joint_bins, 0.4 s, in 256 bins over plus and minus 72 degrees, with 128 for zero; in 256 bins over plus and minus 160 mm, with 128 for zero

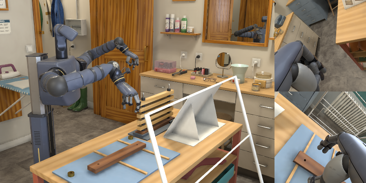R joints 107 63 -93 116 65 -92 80, 525 -312 213, 0 -1 -100, 87 -49 0, 64, tips 15 7 125, 23 87 126, 6 87 126, -10 40 66, -21 39 60. L joints 71 97 -44 119 91 -77 23, 422 430 274, 3 0 -100, -100 3 -3, 0, tips 21 -44 80, 17 -47 124, 6 -44 74, -10 -40 66, -22 -39 60. Torso joints 676. Base. Camera 760 -1720 687, -14 96 -26, 99 14 0

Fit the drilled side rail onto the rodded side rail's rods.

122 149 118 127 115 142 112 171 128 128 128 128 128 128 128 128 128 128 128 128 128 128 128 128 127 129 128 128 127 128 0 128 128 128 128 128 128 128 128 128 128 128 128 128 128 128 126 128 128 128
